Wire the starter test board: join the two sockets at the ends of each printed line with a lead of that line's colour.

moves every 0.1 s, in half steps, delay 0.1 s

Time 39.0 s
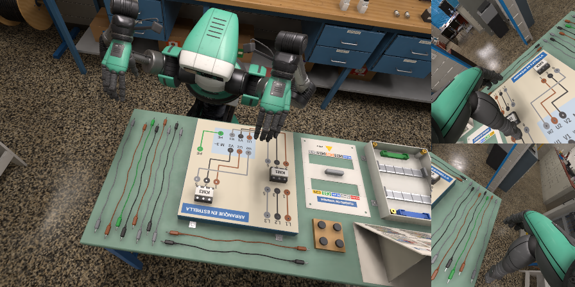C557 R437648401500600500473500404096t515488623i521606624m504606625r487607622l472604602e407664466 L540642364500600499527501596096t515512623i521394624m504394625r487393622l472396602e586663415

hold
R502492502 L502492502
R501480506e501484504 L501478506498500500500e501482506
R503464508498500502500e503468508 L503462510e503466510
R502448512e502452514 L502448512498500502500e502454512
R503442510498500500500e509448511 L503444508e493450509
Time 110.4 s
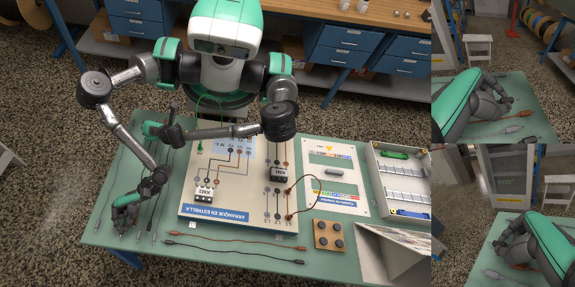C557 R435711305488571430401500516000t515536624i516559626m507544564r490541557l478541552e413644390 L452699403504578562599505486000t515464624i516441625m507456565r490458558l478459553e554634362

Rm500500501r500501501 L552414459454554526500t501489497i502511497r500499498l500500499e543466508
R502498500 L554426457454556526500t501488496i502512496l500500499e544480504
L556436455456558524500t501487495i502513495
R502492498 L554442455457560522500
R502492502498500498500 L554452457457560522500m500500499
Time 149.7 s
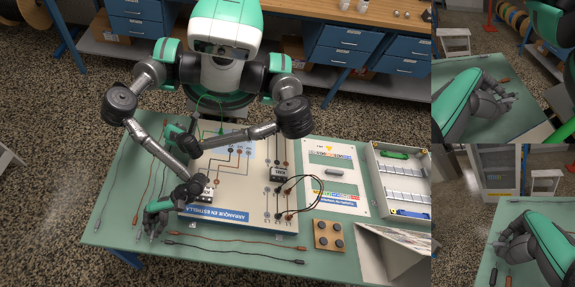C557 R460702299485573434404507529001t515535625i516558625m507545566r490541559l478541553e431644379 L474700403521571567596500471000t515464625i516442626m507456564r490459557l478458552e562629363

R489424488478508471500 L507352491479530519500t502486496i503515495r500498500
R499444496483506478500t501509497i501492497m500500499r500501499 L511360491467548532500t502484495i503516494r500499499
R512456502485506478500t502510497i502490497m500500498r500501498l500500499 L522382483460560539500t503483495i503517494
R520456505483508474500t502511496i502489496l500501498 L535404468460564541500t503481494i503518494
R519466507487508478500t502512496i502487496m500500498r500501498 L543428453462566539500i502517494m500500499
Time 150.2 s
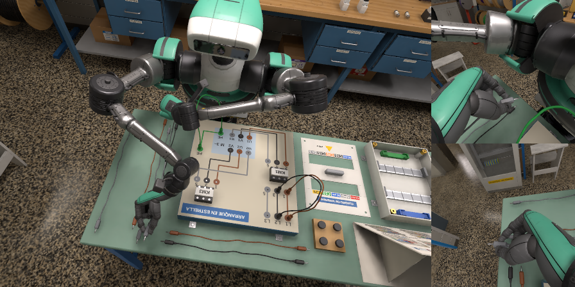C557 R460685298497564423411533531001t515536624i516558625m507545565r490542558l478541552e424640384 L478667398520590540578510439000t515464625i516443626m506455563r490457556l478458551e568617370

R513478506492504487500i501488496e493488507 L548444444463568537500i502518493
R508490503495502493500t501507498i501493498 L548460440463570535500
Rt501506498 L550468440465572534500
Rm500500501r500500501l501499501 L551478438468574530500e513508496
L551484436470576528500e515510494
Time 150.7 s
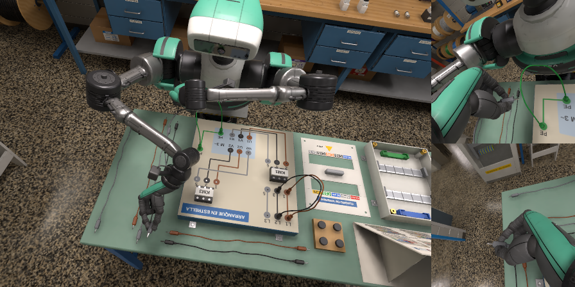C557 R462681299500559419416544532001t515535624i516558626m507545563r490543556l478542551e423639385 L489655382500600502527502404000t515464625i516442627m507455563r490457556l478458551e573618369

L551490436473578525500e513512492
L551494438475580523500e513516490
R500500500 L549496438477582519500e513518490
L549498436478582515500e513516492
L547500434480584511500e514498504
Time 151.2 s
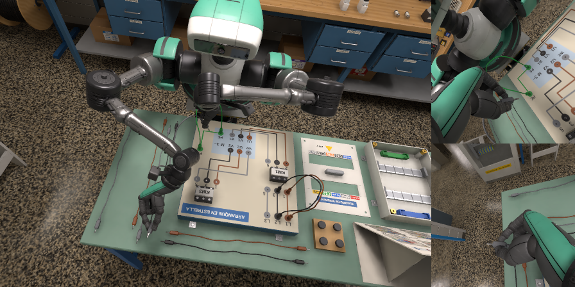C557 R462681299500559419416543532001t515535624i516558626m507545564r490542557l479541552e423639385 L500652366475596488462478410000t515464625i516442627m507455563r490457556l478458551e577621367

L547504434483584510500e516478518
R502498502 L545502433487586506500e513466526
R505496505499502496500 L545502433490586501500e505456535
R522490515492506485500 L545502433493586495500e495452540
R541482526486510470500 L545504431495586491500e489460535
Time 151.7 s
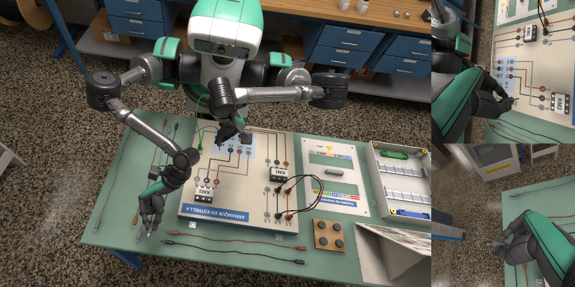C557 R463681299500558419417546533001t515535624i516558626m507545564r490542557l479541552e423639385 L511652349463593500414466462000t515464625i516442627m507455563r490457556l478458551e580613374

R565474541480516453500 L544504429500584488500e485472522
R586470554478524439500t501508498m500500501 L544506429502584484500e483486510
R597472561479530429500 L544508427505584478500e480496499
R601478562484532425500t501509498i502491497 L544514425508582473500e479506491
R599480560488534424500t501511497i502490496m500500499r500500499 L543516423512580467500e478512485
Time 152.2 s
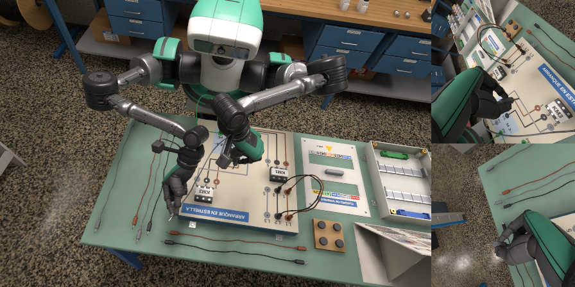C557 R483674311507540409456583534001t515535624i516558626m507545565r490542557l479541552e421641385 L523653332485596522407479530000t515464625i516442627m507455563r490457556l478458551e576610376

R599484560494534423500t501512496i502488496l500501499 L543522423515578464500e477518479
R599484560500534421500t501514495i501487495m500500498r500501499 L543532423519574460500e475522476
R599486560504534422500t502515495i502486495 L545548423524570457500e473526476
R601486560510536423500 L539566437524562455500
R601486560514534423500 L528578455524552457500
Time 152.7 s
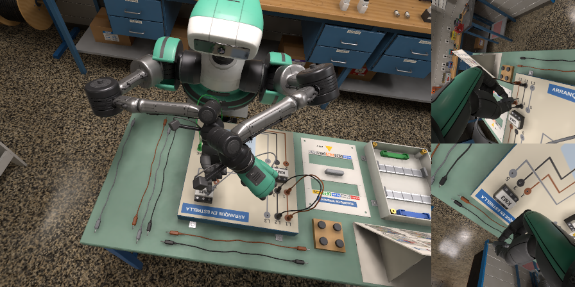C557 R508669325502534406528590534000t515536624i516558625m507545563r490543556l478542551e425645382 L536660313535588532439495579000t515464625i516442627m507455563r490457556l478458551e570616371

R605484562520532424500 L517568476517538466500
R606488565524532425500 L509546491511522479500
R612490569528530425500 L506526499505512491500
R617496572530528425500 L506522501503506496500t502486495i502514495l500500499
R614524566534526428500 L516542504501506496500t502490497i502510497
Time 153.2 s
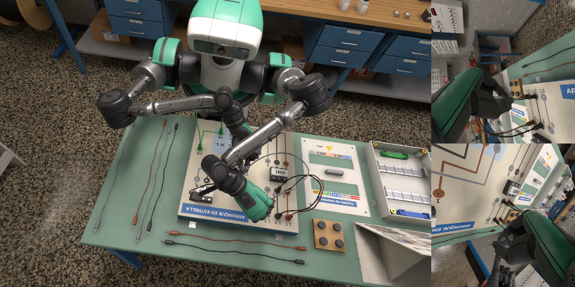C557 R535667342504551414584544530000t515536624i517558626m507545563r490543556l478542551e435653376 L540672309560574530459496591000t515464625i516442627m507455563r490457556l478458551e568619368

R604560550535522434500 L527570508503508492500m500500501r499500501l500500501
R577598512529516449500e525598495 L541592513m500500502
R550622470518508468500e507596507 L546596516
R524610453508504485500e499574510 L538572517500500500500
R512576459e501546508 L524540513
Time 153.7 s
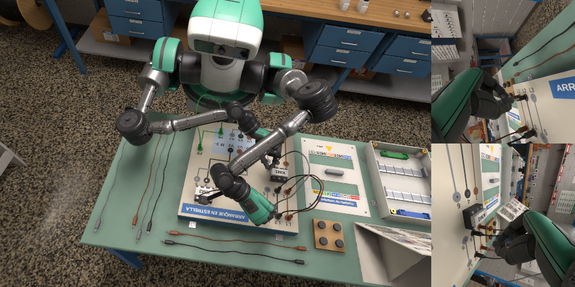C557 R556687346518566427598497521000t515536624i517558626m507545563r490543556l478542551e442674374 L549691311564571528463496593000t515464625i516442627m507455564r489457557l478458552e575624365

R506546473e501524504 L511516508r500501501
R505530478t502510497i500489496r500500499 L506506503m500500501l501501501
R504520488t502506498i500493498 L502504502
R501506494m500500501r500499500
Rr500499501l500499501
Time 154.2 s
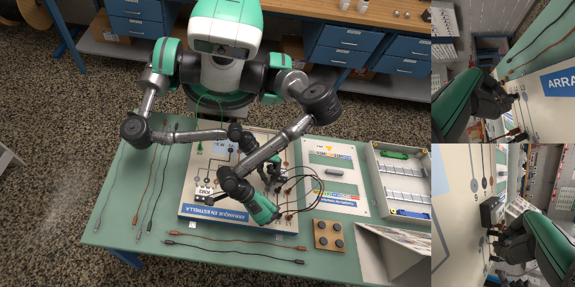C557 R558696340518565427598496521001t516535624i516558626m507545563r490543556l478542551e442678375 L551695313564571528463496593000t515464625i516442627m507455565r490458558l478459553e576625365

Rm500500502
hold
R500500500
Rt500507498r500500501l501500501
hold
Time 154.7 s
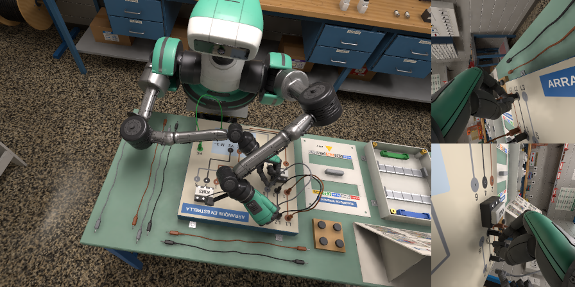C557 R557696340518565426598496521001t516535624i516558626m507545565r490542557l478541552e442678375 L551695313564572528463496593000t515464625i516442627m507455565r490458558l478459553e576625365

hold
hold
hold
hold
R500506500505500495500 L500510498498500498500
R498512500507500491500 L499518496494500497500
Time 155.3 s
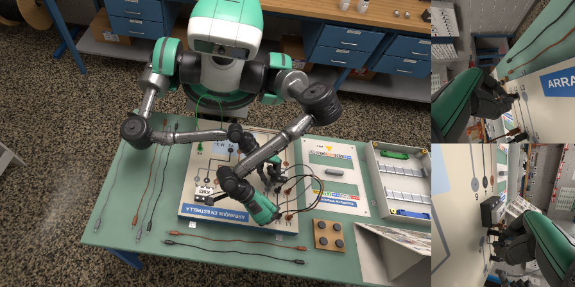C557 R558696340519565427598496521001t516535624i516558626m507545565r490542558l479541553e442678375 L551695313564571528463497593000t515464625i516442627m507455565r490458558l478459553e576625365

R498512500507500493500 L498518498
R498510500503500496500 L498512500
R500508500 L500508502
R500508502 L500508502
R500504502 L500504500
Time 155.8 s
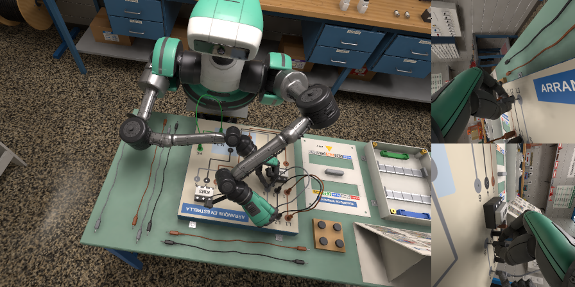C557 R557699340522567429597490521001t516535624i516558626m507545565r490542558l479541553e441681376 L551699312565571527463499593000t515464625i516442627m507455565r490458558l478459553e575627364

hold
R500500500
hold
hold
R500500500 L500500500
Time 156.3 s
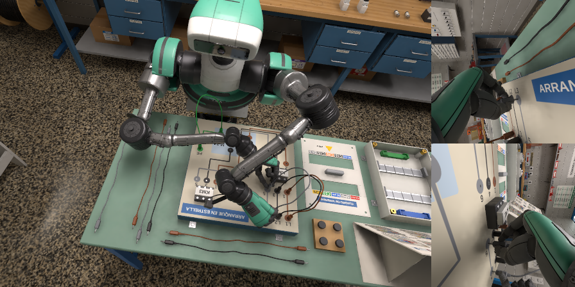C557 R557700340522567429597490521001t516535624i516558626m507545565r490542558l479541553e441682376 L551699312565571527463499593000t515464625i516442627m507455565r490458558l478459553e575627364

R500504500 L500504502t503489497
R498508500e501514504 L500508502
R498512500e501524508 L499512504
R498512500e503524508 L500512502
Rt501509498i501491497r499501499l500500499e501516504 L500510502t503487496i501513496m500500499r500499499l500499499
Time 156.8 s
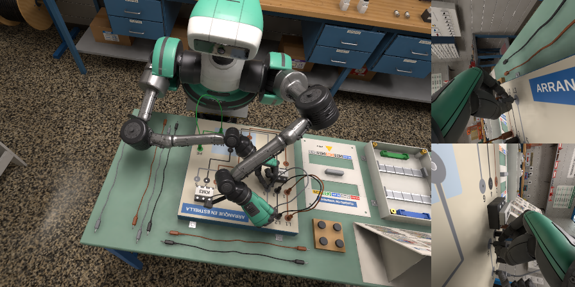C557 R557701340522567429597490521001t515536624i516558626m507545565r490542558l479541553e441685378 L550701312565571526463499593000t516464625i516442627m507455565r490458558l478459553e575627363

R500506498t501510497i501489496m500500499 Lt503486495i502514495m500500498r500499498
Rt502512497i502488496r500501498l500501499 Lt503484495i502516495
Rt502513496i502486495m500500498l500501499 Lt503484495i503517494l500500499
Rt502514495i502485494 Lt503482494i503518493m500500499
hold
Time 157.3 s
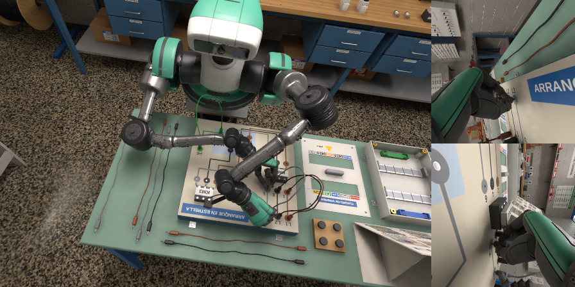C557 R557702340522567429597490521000t514536624i516558626m507545563r490543556l478542551e441686378 L550701312565571526463500593000t516463625i516442627m507455563r490457556l478458551e574627363

hold
Ri503485495
hold
hold
L502502500t503483494i503517494
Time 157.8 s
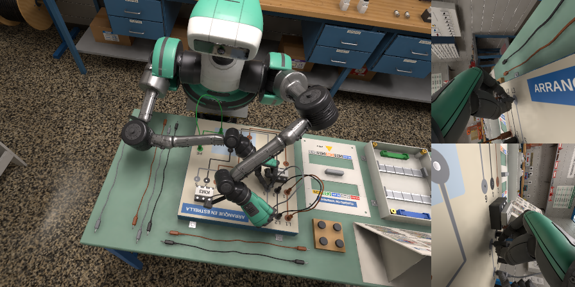C557 R557702340522567429597490521000t514537624i517558626m507545563r490543556l478542551e441686378 L550701312565572526463500593000t516463625i516442626m507455563r490457556l478459551e574627363

R500500498t502511496i501487495m499500501r500500501 L502500500t501492498i501508498
R500498500t502503499i500495498m499500504r500499502l501498503 L502498498t500501500i500499500
Rt501495500i499503499m499499509r500499505l500499505
R500494500t501494501i499506500m500499506r500498508l501498507 L502494500t500502500i500499500
R500482498501494506500t501494500i499506500l500499505 L502484502t500501500i500498500
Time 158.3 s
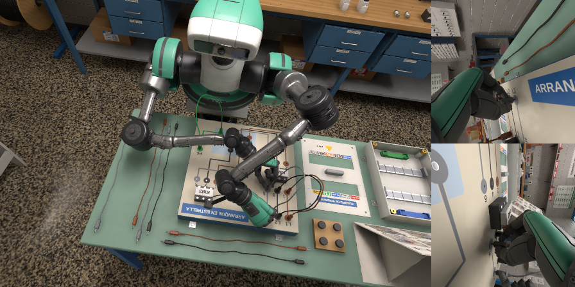C557 R557701340522567429597490521004t515533624i516561625m506544570r490542561l478540556e441686378 L551701312565571527463499593003t516466625i516440627m507455563r490457556l478459551e575627363

R501470496502490512500m500500502r500499504l501499503 L502474502500498498500t500503500i499497500
R503468494504488515500i500501500m500500502 L504472503t500506499i499494499m500499503r500501504l500500502
R503474496504488515500m500500502r500500501l500500501 L504476503t500505499i500496499m500500505l500501503
R500484498m500500502 L504484503500500498500i500498499m500503506r501503505
Rt500500501m500500502 Lt500501500m500502506r500502504l501502505
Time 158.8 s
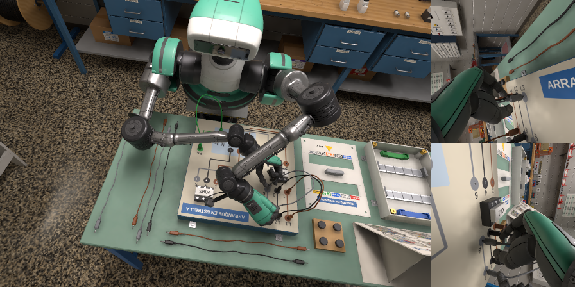C557 R557695339520571432596500529010t515529624i515564625m506543573r490541566l479539559e444677374 L552695313565571527462499592011t515471624i515435626m507456568r490459560l477459554e576625365

Lm500499504r500502504l501501503
Rt500501500 L498500500t500499500m499499504r500500502l501500503
Li500501500r500500502l501500502
Rt500502500 Lt500498500m500501503r500499502l501501503
R502500502t499505500i500495500 Lt499495500i500505500
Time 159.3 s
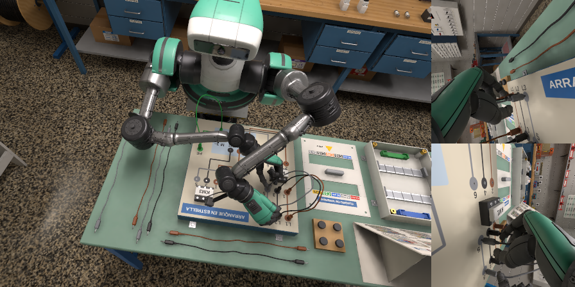C557 R557695339520571433596500529009t515530624i515564625m506543574r490541566l478539559e443677374 L551695313566570527462500592009t515470625i515436626m506456573r490460565l479461559e575625365

L498502500i500505500m500500501l500500501
R501500504t500505500i500495500 Lt500495500i501506500
Rt500505500i500495500 Lt501495500i501506500
Rt500505500i500495500 Lt500495500i500506500
Rt500505500i501495500 Lt500495500i500506500
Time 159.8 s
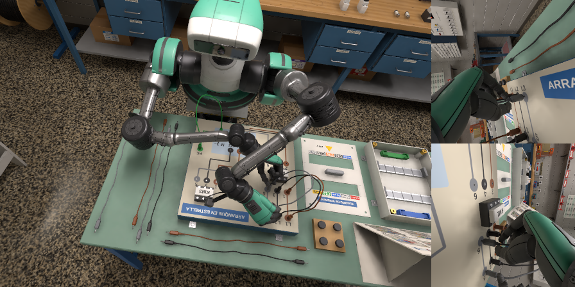C557 R558695339520571432596500529000t515537625i516557626m506543574r490541566l478539559e444677374 L551695312566570527462500592000t515463625i516444626m506457574r490460566l479461560e575625365

Rt500505500i501494500 Lt500495500
R500500500t501507498i501493498 Lt500493498i501508498
R500504500t502516494i503483494m500500497r500500498l501500498 L500504502t501483494i503518493m500500497r500500497l500500498
R498508498t503524490i505476489r500500497 L500508502t503476490i505525489l501500497
R496510497t503524490i505475489m500500497l501500497e494498501 L499510504t503475490i505525489m500500497r500500497
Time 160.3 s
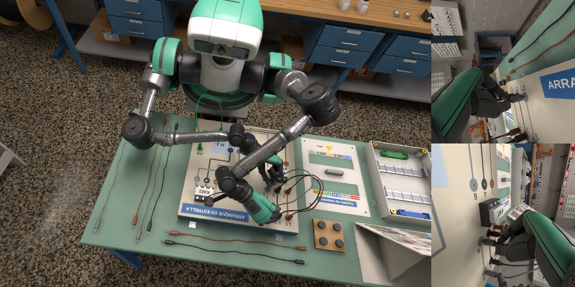C557 R558695340521571432596500529000t515540625i516555626m506544572r490541564l479539558e444677375 L551695313566570527462500592000t515461625i516446626m506456572r490460564l479461558e575625365

R497514496i504476489m500500497r500500497 L501514504t503477491i505524490m500500497r500500497l501499497
R497514496m500500497r500500497l500500498 L502514502t502483494i503519493m500500497r500500497
Rm500500497l500500498 Lt501489497i502513496m500500497r500500497l500500498
Rm500500497r500500497l500500498 Lt501490497i500511496m500500497r500499498l500500499
Lt502490498i497508497m500500499r500499500
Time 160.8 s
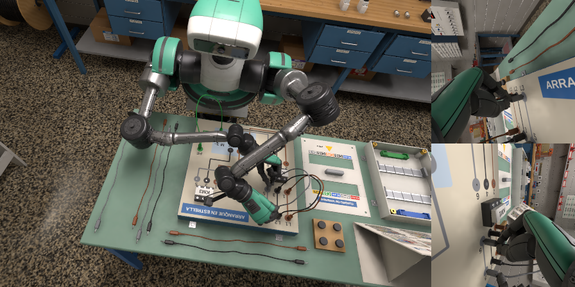C557 R557696339521570432596499529000t512540624i517554626m506544567r491540560l479539555e443677375 L550696313566571526462501593000t513458624i518449626m506456568r490460560l479460555e575625364

Rm500500497r499501497l500501498
Lm500500502r500500501l500500501
Lt503492497r500500501
Rm500501498r500501498l500501498
R501514496 L506504501t503495498i500507498m500500501r500500501l500500501
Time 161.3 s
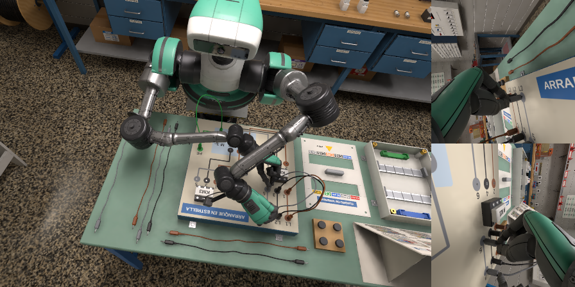C557 R557696339521570432596499529000t512540624i517554626m506544564r490541557l478541552e443677375 L550696313566571527462500593000t513458625i518449626m506456569r490459561l479460555e575625364

R499520496 L506502501t502503499i499498499m500500503r500500502l500500502
R497524496 L508498501500500500500t502511500i498488500m500500505r500501504l501501503
R496526497 L510494501t503511500i498486500r500501504
R497526496 Li498485498r500500502l500500502
Lt500504500r500500501
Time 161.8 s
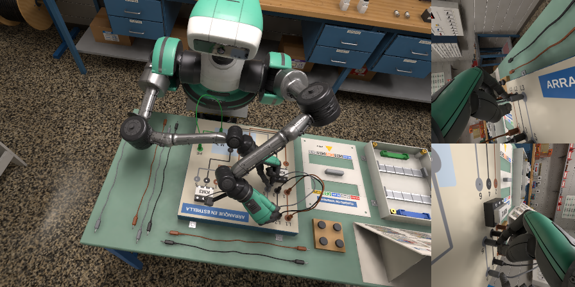C557 R557698340522570432596499529000t511540624i517554626m506545563r490542556l478541551e442679375 L552695313566571526462501593007t515469625i516437625m506456574r490460565l479461559e576625365

Li499497500l500500501
Li500501501
hold
R497524494501500504500
hold
L501502494
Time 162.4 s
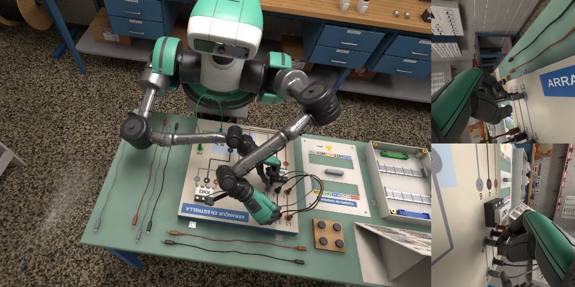C557 R557698340522569431595499530000t511540624i517554626m506545563r490542556l478541551e442679375 L552695313566571526462500593009t515470624i515435625m506456574r490460566l479461560e576625365

hold
hold
hold
Lt500496500i500503500
L502502498t500495500i500504500
Lt500495500
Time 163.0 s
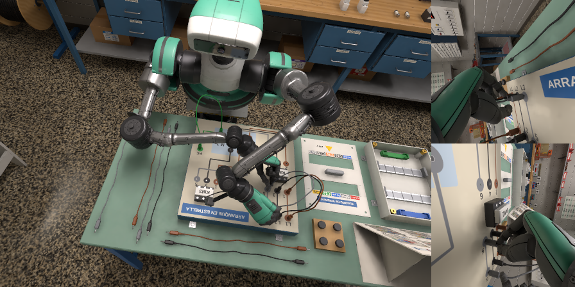C557 R557698340522569431595499530000t511540624i517554626m506545563r490542556l478541551e442679375 L552696313566571526462500593006t515467624i516438625m506456574r490460566l479461560e576625365

Lt500495500i500504500
Lt500496500i500504500
Lt500496500i500504500
Lt500495500i500504500
Lt500495500i500504500
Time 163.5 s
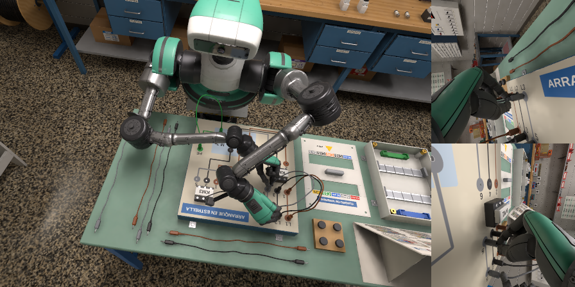C557 R557698340522569431595499530000t511540624i517554626m506545563r490542556l478541551e442679375 L552696313566571526462500593000t515461625i516443626m506456574r490460566l479461560e576625365

L500506498t500498500i500501500
L500510498t501492497i502509497m500500499l500500499
L500514498t502484494i503516494m500500497r500500497l500500497
L500514498t503478491i504523491l501500497
L500514498t504478491i504523490m500500497r500500497
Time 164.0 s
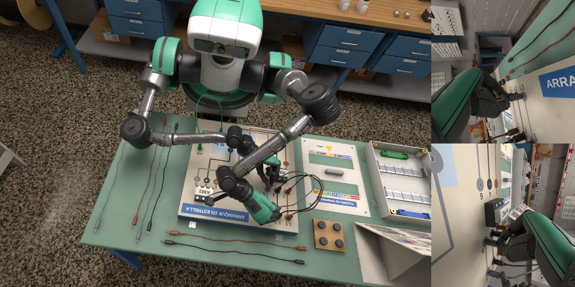C557 R557698340522569431595499530000t511540624i517554626m506545563r490542556l478541551e442679375 L552696313566571526462501593000t514459624i516444626m506456572r491460563l479461557e576626364

Rt506521492i503479491r500501500 Lm500500497r500500497l501499498
Rt506515495i502485494m500500501l500500501 Lm500500497l500500498
Rt506513496i502487495m500500502r500500502 Lm500500497r500500497l500500498
Lm500500497r499500497l500500498
Rt506515495i503485494m500500502l501499502 L500512498
Rt506517495i503483494 L500516500m500500497r500499498l500499498
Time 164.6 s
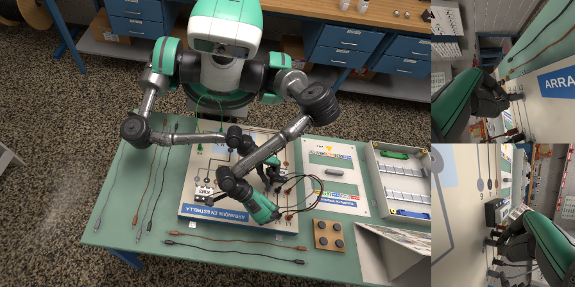C557 R557698340522569431595499530000t510540624i517554626m506545565r490542558l478541552e442679375 L552697313566571526462501593000t513459624i516444626m506456567r490460559l479460554e575626364

L500520502
Rt506519493i503481492 L502524502
Ri502482492m500500499l500501499 L502524502t504479491m500499498r499499499l500499499
Rt505512496i502488496 L502522500
Rt506510497i502490497m500499501r500500501l500500501
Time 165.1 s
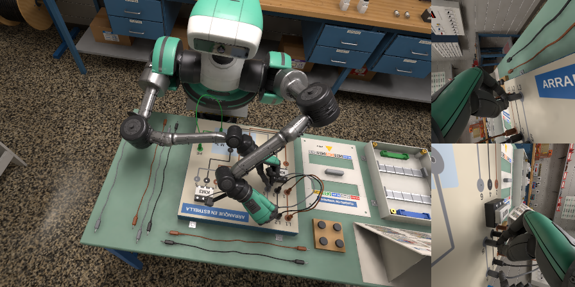C557 R557698340522569431595499530000t510540624i516554626m506545565r490542558l478541553e442679375 L551698313566571526462502592000t512457624i516443626m506455564r490459557l478459552e575626364

Rm500499503r500499502 Lm500500499r500499499l500499499
hold
Rm500500502r500499502l501499502
hold
R499522490m500500501 L502520500r500499500
R501512492t504506498i501494498m500500502r500500502l500500501 L503510496t505487495i503518493m500500502r500500501l501501501
R503502494t504497499i500503499m500500504l500500502 L501498494t504501499i501505497m500503504r500501504l501501503
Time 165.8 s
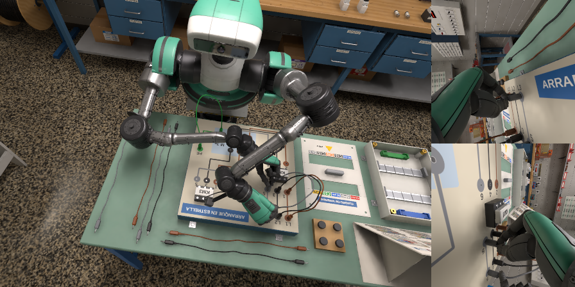C557 R557698340522569431596499530000t512540625i516554626m506544569r490541561l479540556e442679375 L551698313566571525462502592000t512457623i516443626m506455563r490458556l478458551e575626364

R503498496t503491500i499509499m500500505r500501503l500499503 L491480489t503512501i499495499m500501509r500502508l501503506
R499490504t502490500i499510499r500500502 L476456485t503512501i499492500m500501506l501502507
R493464519i499510499r500500502l500500502 L454414484500498502500t502511500i499490500e464472513
R487434535i499504500e493464495 L441380486497496504500t500505500i499496500m500500502r500500502l500500502
R482396544t500499500r500499501e493444493 L446364493490488513500t500501500i500499500m500500502r500500502l500500501
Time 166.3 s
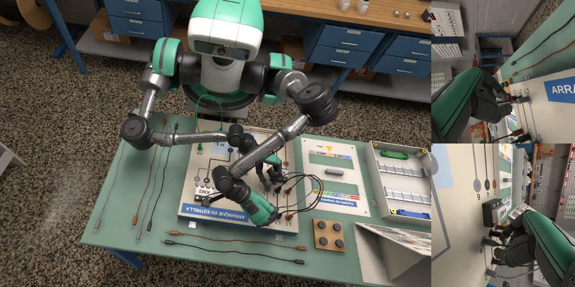C557 R556693342521571432596500529009t515529624i515564625m506544574r490541565l478539559e442675374 L545686310565571527461500592010t515471624i515436625m506457571r490460564l479461559e569621367

R480368546497498504500r500499501e497426492 L461372503485478524500m500500502l500500501
R479350536490494515500e509404493 L475386521477466535500m500500502
R473350519480488528500 L482404542472458543500
R442372494468480542500 L485430554472454541500
R404410475462476556500 L484460556479456534500
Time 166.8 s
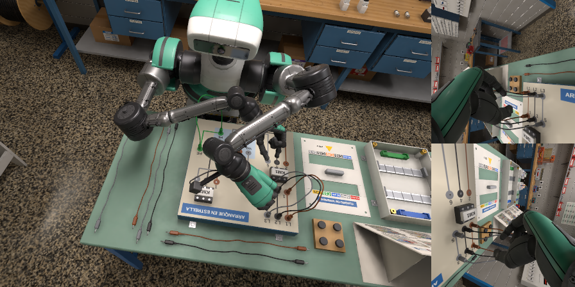C557 R550659349516566426593516534010t515529624i515565625m506544574r490540566l478539559e443651374 L536657315535590526438502579010t515471625i515435625m507457574r490460566l479461560e573611374

R376452459461472563500 L484482542489466525500
R367486454462468570500 L486492530494476517500
R371512455466466572500 L487496535494472517500
R377522457472466575500 L487494549489462523500
R380528460476466575500 L483496564488448529500
